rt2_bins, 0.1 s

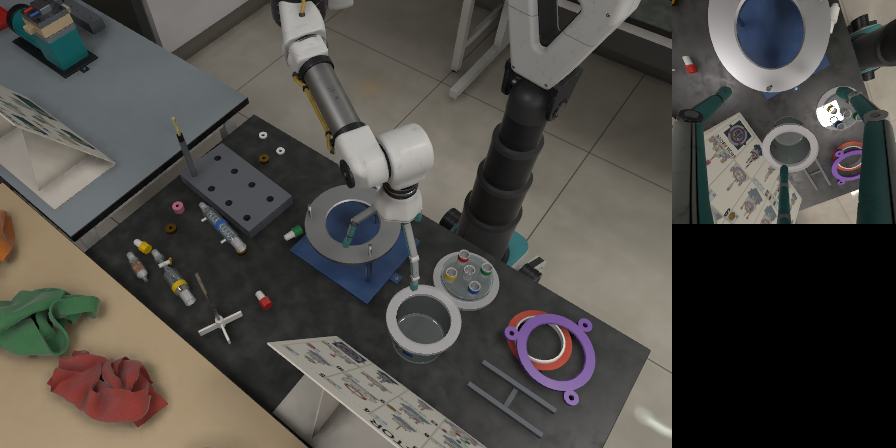R 469 20 208, -1 -1 -100, -64 77 0, 174, tips 0 -94 200, 81 47 199, -81 47 199. Base. Camera 924 377 1130, -37 -43 -82, -73 68 -2

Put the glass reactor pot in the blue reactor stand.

0 132 147 121 128 128 134 1 128 128 128 128 128 128 128 128 128 128 128 128
